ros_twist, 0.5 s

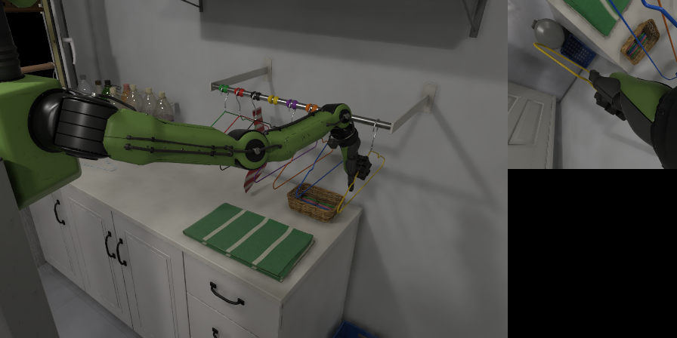R 585 -667 1223, -1 -90 -43, 43 38 -82, 0, tips 54 100 78, 23 46 56, 5 45 53, -12 42 47. Base. Camera -416 -718 1733, 82 35 -46, 40 -92 2

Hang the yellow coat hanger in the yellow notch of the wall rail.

twist: {linear: {x: 0.008, y: 0.031, z: 0.017}, angular: {x: 0.01, y: -0.01, z: 0.00}}
gripper: {position: 0.000}
thumb: {thumb_x: 0.000, thumb_y: 0.000, thumb_z: 0.000}
index: {index_x: 0.000, index_y: 0.000, index_z: 0.000}
middle: {middle_x: 0.000, middle_y: 0.000, middle_z: 0.000}
ring: {ring_x: 0.000, ring_y: 0.000, ring_z: 0.000}
cmd_vel: {linear: {x: 0.000, y: 0.000}, angular: {z: 0.000}}
